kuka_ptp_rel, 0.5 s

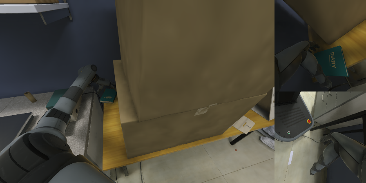R joints -41 17 -29 122 16 -54 -92, 261 -153 575, 41 -22 -89, -9 96 -28, 96, tips 17 -13 122, 29 106 123, 6 107 125, -18 107 121. L joints 17 53 11 72 77 -80 -60, 554 545 804, 5 5 -100, -73 69 -1, 96, tips 17 23 117, 30 -116 117, 6 -117 119, -19 -117 115. Torso joints 584. Base. Head 29 41. Camera 124 40 1347, 66 36 -66, 48 -88 0

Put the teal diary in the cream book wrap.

R: PTP_REL {A1 -0.06, A2 0.01, A3 -0.01, A4 0.04, A5 -0.03, A6 0.03, A7 -0.01}
L: PTP_REL {A1 12.27, A2 1.16, A3 -6.48, A4 -16.37, A5 4.78, A6 -11.26, A7 -26.21}
